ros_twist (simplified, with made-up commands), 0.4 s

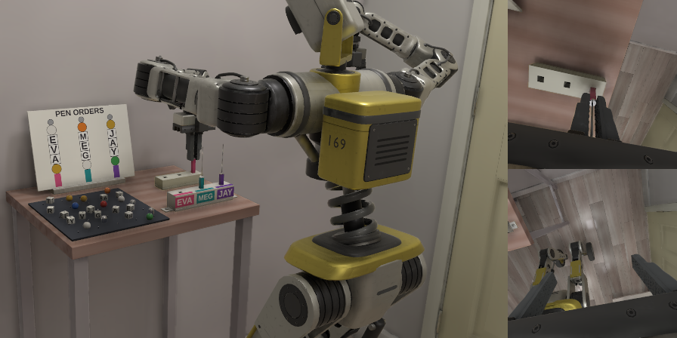R 278 -275 271, 0 0 -100, 0 -100 0, 110. L 531 20 72, 0 0 -100, 4 -100 0, 9. Base. Camera -796 860 501, 75 -60 -28, -61 -79 6

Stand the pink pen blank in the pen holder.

right_twist: {linear: {x: 0.000, y: 0.000, z: 0.000}, angular: {x: 0.00, y: 0.00, z: 0.00}}
right_gripper: {position: 0.110}
left_twist: {linear: {x: -0.021, y: 0.008, z: 0.082}, angular: {x: 0.00, y: 0.00, z: 0.00}}
left_gripper: {position: 0.000}
cmd_vel: {linear: {x: 0.000, y: 0.000}, angular: {z: 0.000}}
